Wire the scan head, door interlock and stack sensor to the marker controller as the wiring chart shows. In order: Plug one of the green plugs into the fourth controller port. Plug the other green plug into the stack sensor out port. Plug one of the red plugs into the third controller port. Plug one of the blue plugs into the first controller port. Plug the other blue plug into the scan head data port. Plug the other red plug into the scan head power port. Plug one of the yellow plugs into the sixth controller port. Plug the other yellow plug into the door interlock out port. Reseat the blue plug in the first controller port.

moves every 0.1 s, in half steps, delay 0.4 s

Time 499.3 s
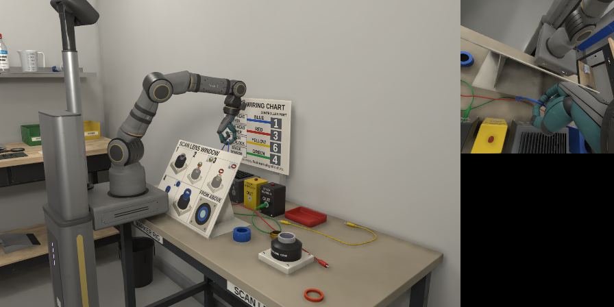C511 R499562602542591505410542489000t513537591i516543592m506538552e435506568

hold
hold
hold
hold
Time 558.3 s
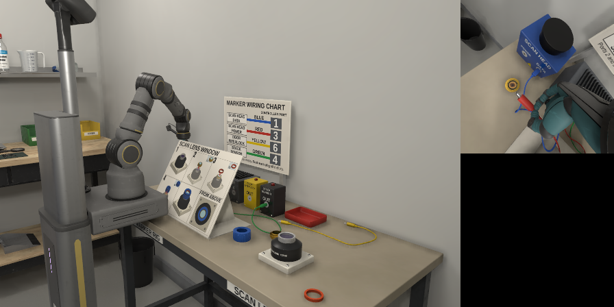C511 R437594655456581461564559549000t514532591i517544592m505538552e424506590

hold
hold
R498510510500524500500
R495522517499548502500
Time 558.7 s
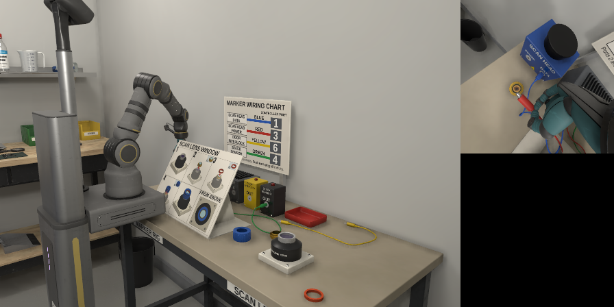C511 R436594657456581461564559549000t514532591i517544592m505538552e421506593

R490534528499568502500
R486540533499578502500t502512493m500500501
R486542537500582500500t502514492i502487491
R484544541501584498500t503516490i503485489
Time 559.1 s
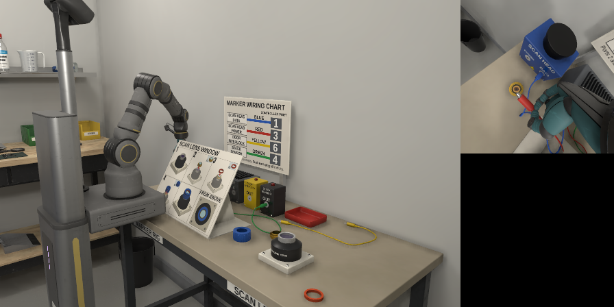C511 R435595658454581464567559546000t514532591i517544592m505538552e421506593

R483546549502584496500t503518488i503483487
R482548557501584494500t504519487i504482486
R483546560498582488500t504521485i505480484
R486542557494582484500
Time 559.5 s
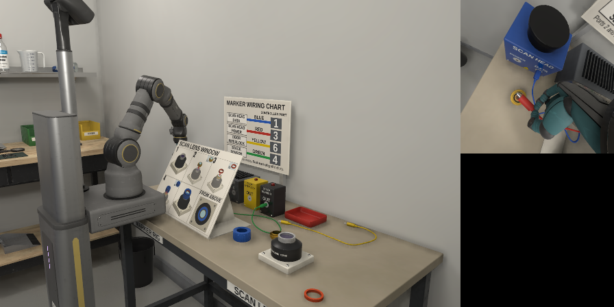C511 R433601664442580485579560515000t514532591i516544592m505538553e422508598

R492534549490580483500
R496528540486580481500i505480483
R499528532483578484500
R501532529480574485500
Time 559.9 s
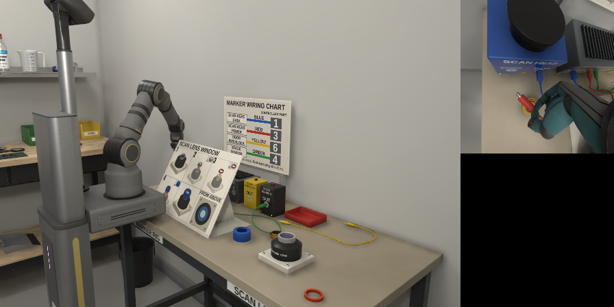C511 R430608674444582510580557479000t514532591i516544592m505538553e421512605

R502538520483560488500
R503540514488542493500
R504534506493526495500
R501524503
